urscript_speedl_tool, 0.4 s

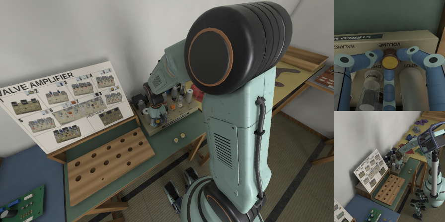R -54 554 380, 0 100 0, -100 0 0, 23, tips 0 -19 145, 18 10 145, -17 9 146. Base. Camera 629, 0 77 64, 100 0 0

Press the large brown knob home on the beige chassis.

speedl(in_tool([0.000, 0.000, -0.003, 0.00, 0.00, 0.00]), a=5)
rq_move(212)
set_thumb([0.000, -0.073, 0.042])
set_index([0.089, 0.051, 0.063])
set_middle([-0.096, 0.053, 0.073])
set_base([0.000, 0.000, 0.000])
